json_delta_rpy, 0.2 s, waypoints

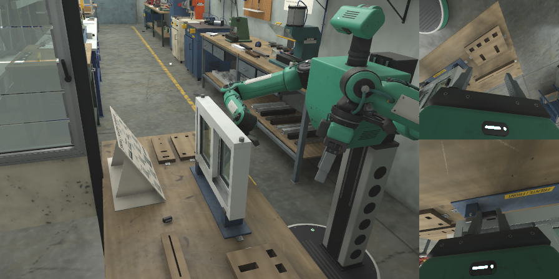R 541 -116 881, 48 0 -88, 0 100 0, 33. L 509 472 1185, 24 0 -97, 64 76 16, 76. Base. Camera 964 1009 1577, -28 -85 -44, -95 30 2

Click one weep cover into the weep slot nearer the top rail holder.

{"right": {"position": {"x": 8.8, "y": -0.6, "z": -1.8}, "grip": 0.22}, "left": {"position": {"x": 0.2, "y": 0.1, "z": -0.1}}, "base": {"forward": -0.1, "left": -0.1, "turn_left": 0.0}}
